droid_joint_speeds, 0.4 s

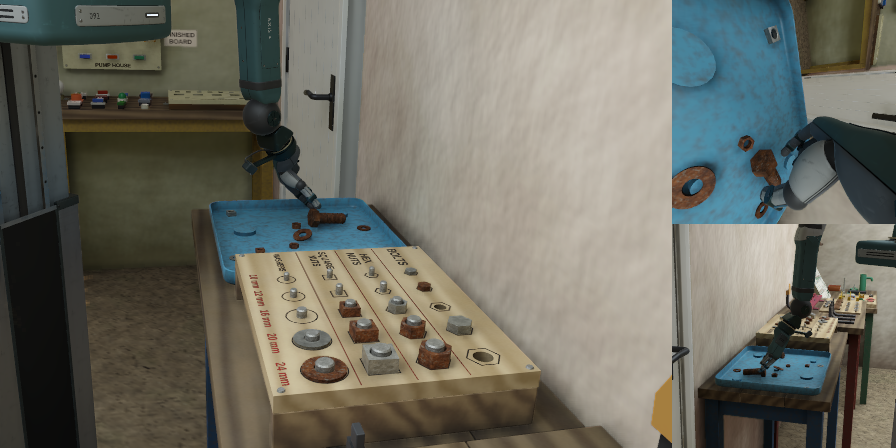R joints -68 81 95 -34 -74, 287 475 53, 67 11 -73, -50 79 -35, 32, tips 15 14 124, 15 80 126, 6 43 74. Torso joints 906. Base. Camera 817 -826 486, -32 89 -32, 93 36 5

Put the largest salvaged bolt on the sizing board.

[0.00, 0.16, -0.15, -0.01, 0.01, 0.66, 0.000, 0.000, 0.000, 0.000, 0.000, 0.000, 0.000, 0.000, 0.000, 0.000, 0.000, 0.000, 0.000]
